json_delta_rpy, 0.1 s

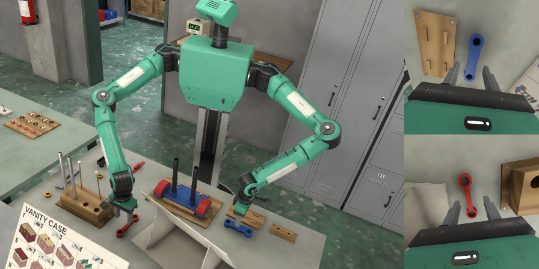R 683 -192 63, -1 1 -100, -21 -98 0, 52. L 521 280 69, 0 0 -100, 98 -22 0, 50. Base. Camera 1537 269 1141, -82 -16 -55, -26 96 10

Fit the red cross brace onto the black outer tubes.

{"right": {"position": {"x": 0.1, "y": 0.3, "z": -7.4}}}
